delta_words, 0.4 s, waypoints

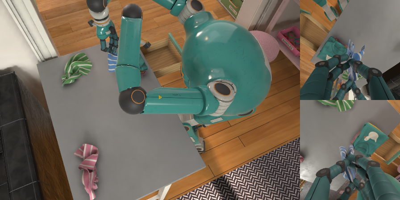R -155 789 705, 11 99 -5, 49 -1 87, 0, tips 0 -8 145, 12 3 145, -12 2 147. L -74 790 669, -10 99 6, -47 1 -88, 0, tips 0 5 145, 12 -10 145, -12 -6 148. Base. Camera 1740, 2 87 50, 100 -2 0

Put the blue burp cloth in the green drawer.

R up 1 tipaway 0t500524486i500484492m500479488 L right 1 tipaway 0 open 1t500476485i500515493m500522488 B472506366
